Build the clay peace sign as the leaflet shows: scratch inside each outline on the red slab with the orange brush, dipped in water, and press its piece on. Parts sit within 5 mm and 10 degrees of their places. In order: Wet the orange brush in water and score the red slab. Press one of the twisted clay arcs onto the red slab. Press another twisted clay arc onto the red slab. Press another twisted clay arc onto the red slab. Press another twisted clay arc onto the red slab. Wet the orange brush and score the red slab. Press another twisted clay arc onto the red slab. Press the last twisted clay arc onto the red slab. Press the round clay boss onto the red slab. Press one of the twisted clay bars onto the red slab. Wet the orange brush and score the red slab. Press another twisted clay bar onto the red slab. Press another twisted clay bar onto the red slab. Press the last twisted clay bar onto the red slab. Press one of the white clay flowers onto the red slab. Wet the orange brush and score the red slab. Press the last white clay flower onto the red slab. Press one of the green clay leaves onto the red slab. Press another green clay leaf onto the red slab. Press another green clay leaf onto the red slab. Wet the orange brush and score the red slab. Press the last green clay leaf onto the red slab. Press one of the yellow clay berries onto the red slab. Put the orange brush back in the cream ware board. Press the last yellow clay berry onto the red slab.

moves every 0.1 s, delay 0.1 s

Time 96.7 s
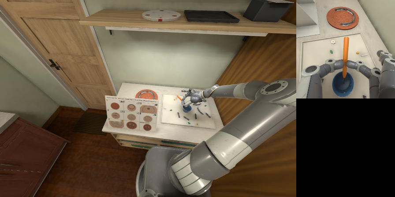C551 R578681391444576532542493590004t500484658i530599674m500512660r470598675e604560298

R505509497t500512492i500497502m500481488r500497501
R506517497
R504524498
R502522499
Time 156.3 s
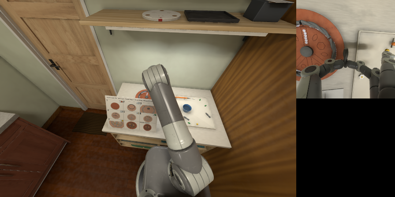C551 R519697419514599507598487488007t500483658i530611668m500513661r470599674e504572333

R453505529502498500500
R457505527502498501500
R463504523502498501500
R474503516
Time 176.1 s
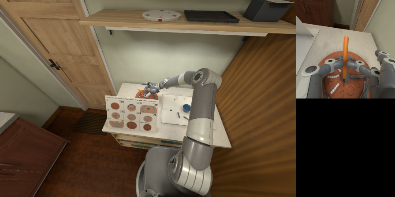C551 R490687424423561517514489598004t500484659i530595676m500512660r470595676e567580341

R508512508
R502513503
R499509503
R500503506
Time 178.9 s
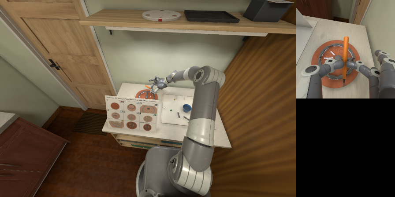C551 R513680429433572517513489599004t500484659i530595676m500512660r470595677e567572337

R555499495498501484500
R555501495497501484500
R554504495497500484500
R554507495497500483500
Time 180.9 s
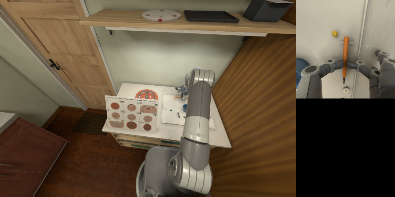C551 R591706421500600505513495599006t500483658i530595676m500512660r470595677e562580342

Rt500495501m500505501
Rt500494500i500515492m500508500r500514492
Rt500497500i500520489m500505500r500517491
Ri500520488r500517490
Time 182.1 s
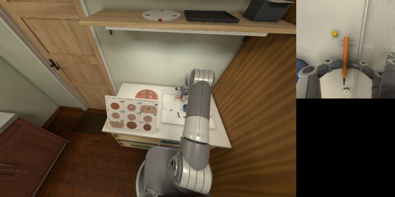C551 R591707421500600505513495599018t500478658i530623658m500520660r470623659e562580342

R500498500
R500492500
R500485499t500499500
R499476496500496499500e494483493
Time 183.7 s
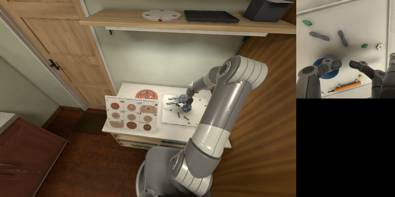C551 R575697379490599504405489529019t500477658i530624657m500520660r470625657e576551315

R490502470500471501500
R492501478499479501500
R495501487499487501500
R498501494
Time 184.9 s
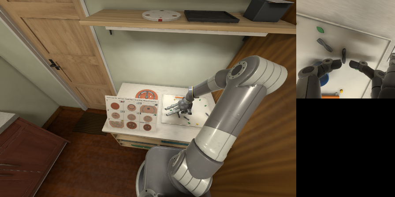C551 R572699369487599499401487494019t500477658i530624657m500520660r470625657e580550311

R501518500500500503500
R501520500
R500515500500500501500
R499509500
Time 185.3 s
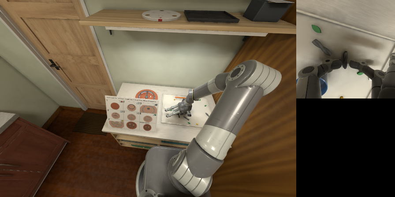C551 R572706369484599499401484494019t500477658i530624657m500520660r470625657e584555315

hold
hold
hold
R500500500t500505500m500495500
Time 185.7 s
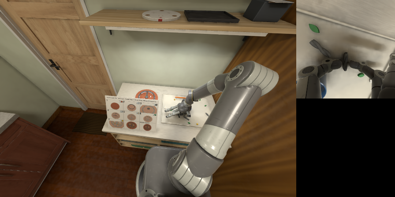C551 R572707369484599499401484494019t500477658i530624657m500520660r470625657e584556315

hold
Rt500505500m500494500
Rt500504500m500494500
Rt500504500m500494500
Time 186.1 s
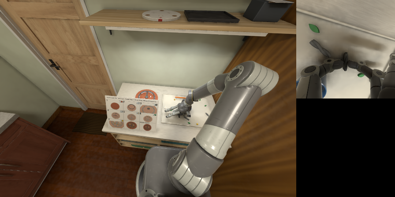C551 R572707369484599499401484494008t500482658i530624657m500514661r470625657e584556315

Rm500494500
Rt500500499m500497498r500499501
Rt500501498i500494505m500494496r500494505
Ri500493506r500493506
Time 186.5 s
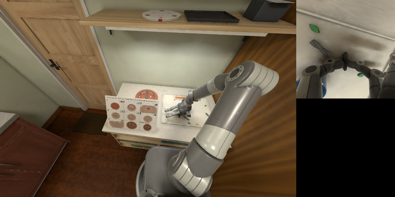C551 R572707369484599499401484494007t500482659i530624658m500512661r470624658e584556315

Rt500504498i500493506m500494497r500493506
Ri500492506r500492506
Ri500492506r500492506
Ri500492506r500492506
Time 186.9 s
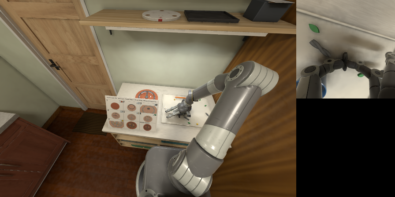C551 R572707369484599499401484494007t500482658i530614665m500512661r470614666e584556315

Ri500492505r500492505
Ri500493505r500494504
R500497500
R500492500i500495503r500496502
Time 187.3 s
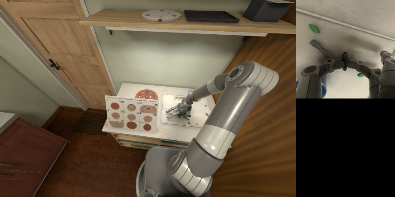C551 R572707368484599499401484494007t500482659i530606671m500512661r470607671e584556315

R497485502i500499500
R491480506499501500500
R482482513498501499500i500499500r500497501
R471491522498502499500i500497501r500497501
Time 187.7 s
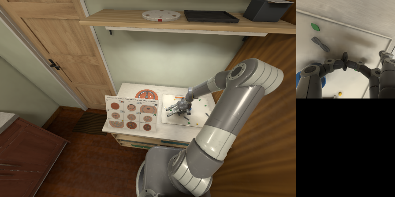C551 R568699372485599498401485495007t500482659i530604672m500512661r470602673e579552314

R462498528498503498500
R457500530497503498500i500497501
R455500530497503499500
R454500530498503499500
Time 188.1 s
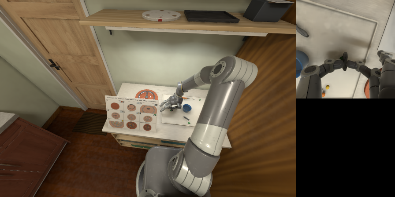C551 R550699384487599495401487501007t500482659i530600673m500512661r470600673e568556324

R453500528498502498500
R452500526498502499500
R451500525499502499500
R451501524499502499500
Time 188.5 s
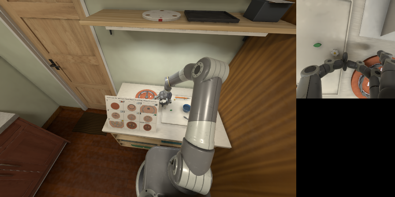C551 R529699396489599492401489505007t500482659i530600673m500512661r470600673e555562333

R450500523499502499500
R451500522499502499500
R454500521499502500500
R459501519499502500500
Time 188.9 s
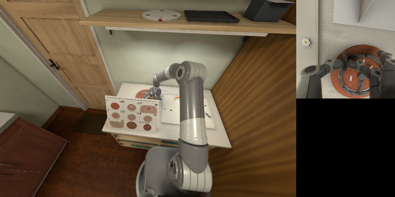C551 R507699406490599490401491508007t500482659i530600673m500512661r470600673e542570340

R468501515499501500500
R479500510
R490499505500500500500
R497500502
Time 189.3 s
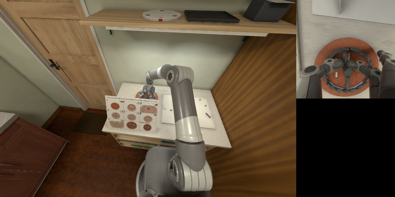C551 R497699411491599488401492509007t500482659i530600673m500512661r470600673e535576343

R499500500
hold
hold
hold
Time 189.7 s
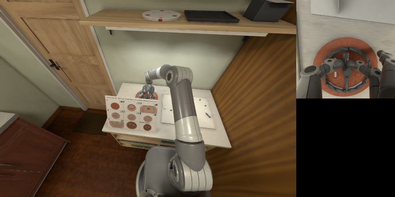C551 R497699411490599488401491509007t500482659i530600673m500512661r470600673e535576343

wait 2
R495504501
R490508502
R492509501500501500500
R496508500
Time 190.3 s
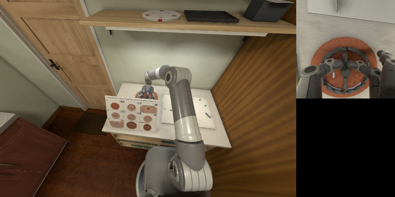C551 R494701412490599488401491509007t500482659i530600673m500512661r470600673e533578344

R499505500
R500503501
R500501502
R500501502501500500500
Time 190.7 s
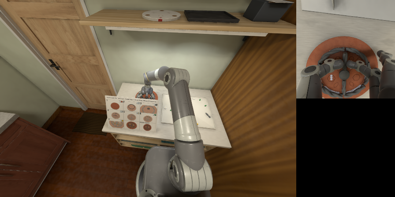C551 R494704412490599488401491510007t500482659i530600673m500512661r470600673e533580345

R500501502503500500500
R500502500505500500500
R501502499506500499500
R501502499507500499500
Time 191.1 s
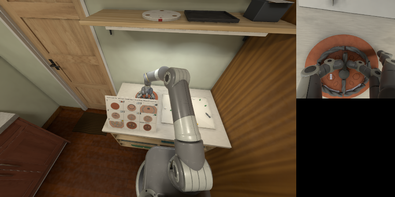C551 R494704413490599494401491510007t500482659i530600673m500512661r470600673e533577344

R500502499505499500500
R500502500504499500500
R500503500
R500503500
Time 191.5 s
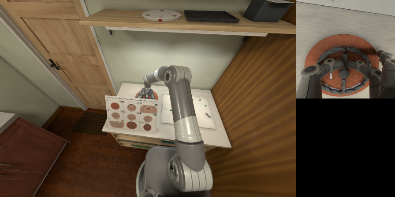C551 R494706413491600501401491508007t500482659i530600673m500512661r470600673e532575342

R500503499
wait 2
R500502499t500502499m500497499
R500501499t500500501m500499500
Rt500498500m500502500
R500500499t500497500m500503500
R500495500t500496500m500505500
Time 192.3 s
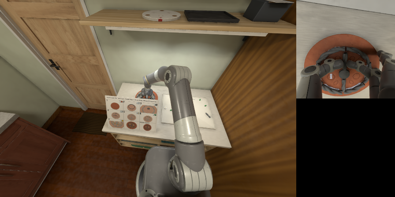C551 R494706413491600501401491508008t500481659i530600673m500513661r470600673e533575342

R502488500500501500500t500499500i500505498m500503500r500504498
R509482497500504500500t500492500i500513493m500510500r500513492e501485491
R518479495500508500500t500494499i500519488r500516490
R531485491500513500500t500495499i500516489r500515490
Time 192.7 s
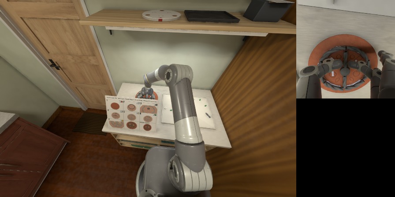C551 R497700412491600502401491512019t500477659i530608670m500519661r470607670e534568339

R545493487500518501500i500512490m500503499r500511492
R553497485500522501500i500507494r500508494
R555497484500523501500i500505496r500507495
R556497483499524501500
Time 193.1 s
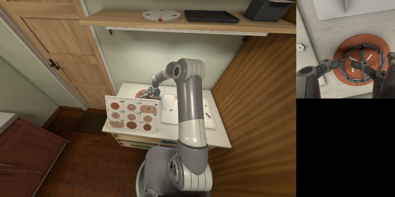C551 R516696406491599505409490540027t500474657i530622659m500524660r470621660e543559332

R556497483499524501500
R557497484500523500500
R556497484500523500500
R556497483500523500500
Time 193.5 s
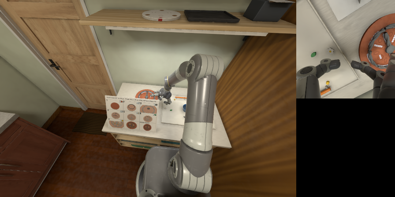C551 R541695399492599508430489570028t500473658i530625657m500524660r470624657e552553326

R556498483500523500500
R556498484500524500500
R556498484501524500500
R556498484501523500500
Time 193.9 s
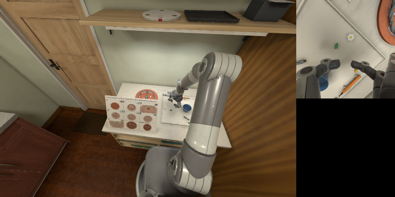C551 R566694391495599511460488591028t500473658i530624657m500524660r470624657e560549320

R557499483500523500500
R556500483500524500500
R555500484501524500500
R555500484501523500500
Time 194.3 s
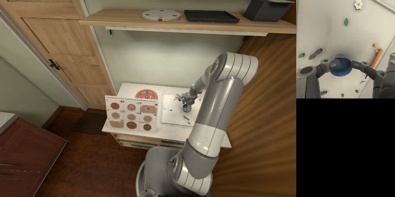C551 R591694384499599513495487599028t500473658i530624657m500524660r470624657e568549317

R556500484500523499500
R556500484500524499500
R555500484501524499500
R555500484501523499500
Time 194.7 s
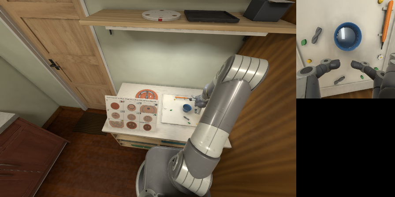C551 R616694376504599513531486594028t500473658i530624657m500524660r470624657e575551315

R553501484501522499500
R544502488501518499500
R533503491500514499500
R520507494500509499500
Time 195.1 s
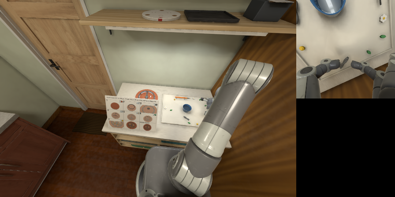C551 R637695370509599512558485580028t500473658i530624657m500524660r470624657e581555316

R509510497
R502508499
R500502500500500500500
hold
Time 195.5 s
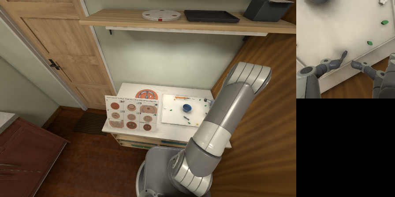C551 R641698369510599512562485577028t500473658i530624657m500524660r470624657e582557317

hold
hold
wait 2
R500506500
R500512500500499500500
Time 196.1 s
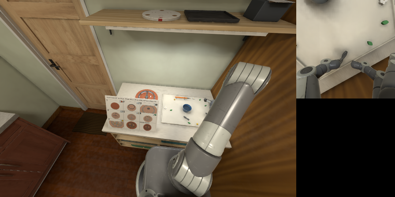C551 R641698369510599512562485577028t500473658i530624657m500524660r470624657e583558318

R500519500
R500521499
R500516499
R500509500
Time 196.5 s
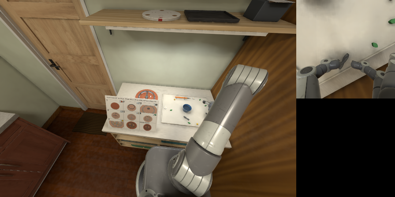C551 R641706369509599512562485577028t500473658i530624657m500524660r470624657e586562320

hold
hold
hold
Rt500504500m500496500
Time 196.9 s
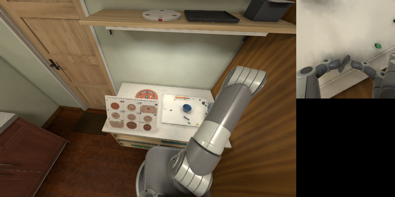C551 R641707369510599512562485577028t500474658i530624657m500524660r470624657e586563320

Rt500505500m500495500
hold
Rt500504500m500495500
Rm500495500
Rt500503500
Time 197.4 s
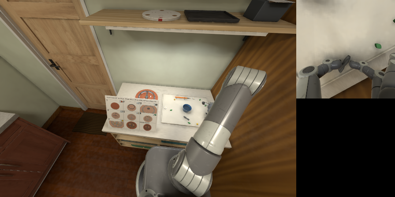C551 R641707369510599512562485577017t500478658i530624657m500519660r470624657e586563320

Rt500503500m500495500
Rt500504500m500495500
Rt500504500m500495500
Rt500504500m500495500
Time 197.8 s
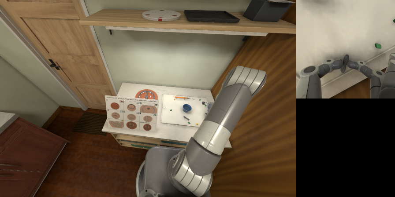C551 R641707369510599512562485577009t500481658i530624657m500513660r470624657e586563320

Rt500500499m500498499
Rt500502498i500496503m500495497r500497503
R500501500i500493506r500493506
Rt500504498i500493506m500494497r500491508
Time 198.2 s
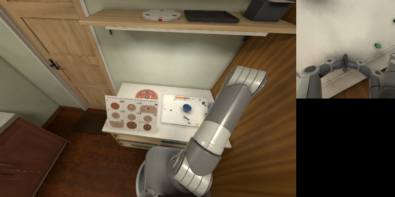C551 R641707369510599512562485577007t500482658i530622659m500512660r470623658e586563320

Ri500492506r500492507
R500499500i500492506r500493505
R500494500i500492506r500495504
R500486500i500492505r500497502
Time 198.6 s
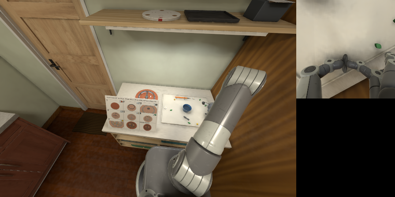C551 R641707369510599512562485577007t500482658i530613666m500512660r470613667e586562320

R497474501i500493504r500495503
R492468502i500496502r500497502
R479474506500502500500i500495503r500497502
R466486511499505500500i500494503r500496502
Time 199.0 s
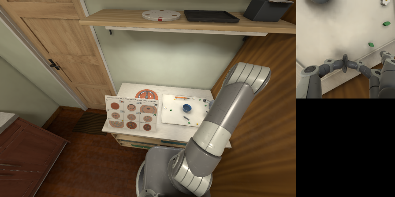C551 R638696370510599512562484577007t500482658i530606671m500512660r470609669e579554317

R454494516499506499500r500497501
R447498518499507499500e458493514
R444500517499507500500r500496502e456496514
R444500517500507500500r500495503
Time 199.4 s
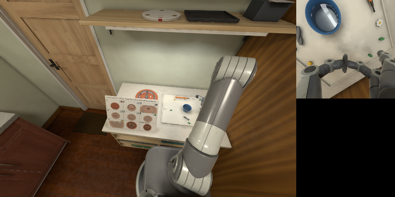C551 R618694376512599511569484570007t500482658i530600674m500512660r470605671e562551322

R444500518500507500500
R444500518499507500500
R444501518499507499500
R444501518499507499500
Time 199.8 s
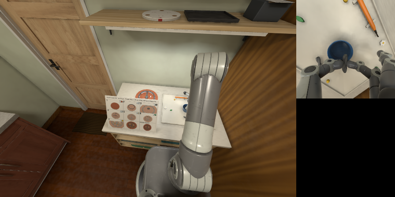C551 R593694384513599509577484562007t500482658i530600674m500512660r470600674e543551326

R444500517499509500500
R445500517499511500500
R444502518499513500500
R444502519499516499500
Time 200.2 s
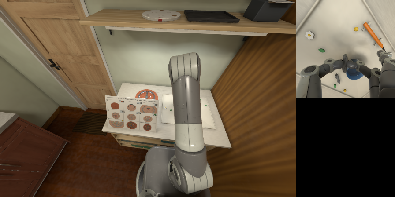C551 R568694392515599506585485550007t500482658i530600674m500512660r470600674e524555327

R444503518499520499500
R444504518499523500500
R445504518498526500500
R445504518498528500500
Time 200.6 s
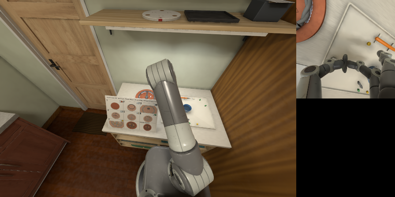C551 R544695400516599499597485520007t500482658i530600674m500512660r470600674e505566329

R445505518498528500500
R445505518498528500500
R446505518498528501500
R446505518498528501500
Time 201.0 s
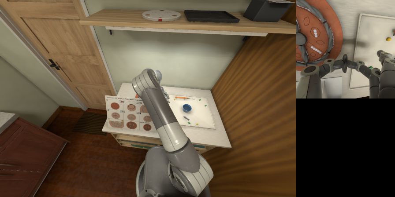C551 R519697408514598488596484477007t500482658i530600674m500512660r470600674e494581333

R446505518499528501500
R447505518499528502500
R454504516499525502500
R463503513499520502500
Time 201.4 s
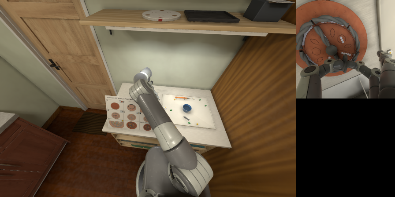C551 R495699416506598481578483439007t500482658i530600674m500512660r470600674e491596337

R475502509500514502500
R485501505500508502500
R494500503500504502500
R500500501501501501500
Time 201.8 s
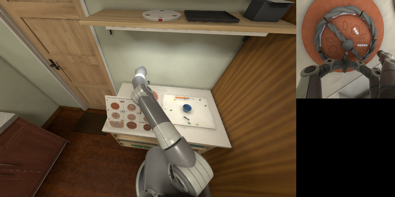C551 R485700419501598479565484426007t500482658i530600674m500512660r470600674e492602339

hold
R500499500
hold
hold
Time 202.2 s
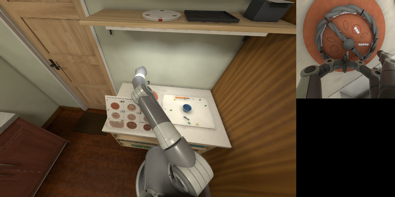C551 R485700419501598480565485426007t500482658i530600674m500512660r470600674e492601339

hold
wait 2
R501500501
hold
hold
